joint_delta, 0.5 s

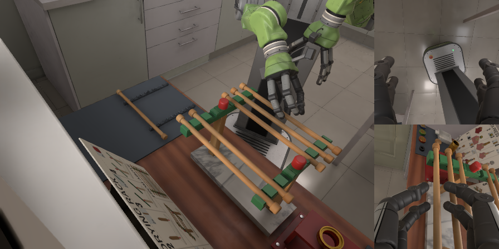R joints -26 -23 70 65 39 -71 53, 564 115 231, 56 59 -58, 82 -33 46, 22, tips 18 -19 147, 18 19 146, -18 19 147, -18 -19 146. L joints -19 -66 86 102 117 158 -154, 301 96 213, 7 -13 -99, -30 -95 10, 126, tips 18 74 147, 18 -74 147, -18 -74 147, -18 74 147. Torso joints 737. Base. Camera 1111 96 652, -62 -31 -72, -50 87 5

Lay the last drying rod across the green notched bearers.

R505484533516511458522501t500500500i500500500m500500499r500500500 B500500500
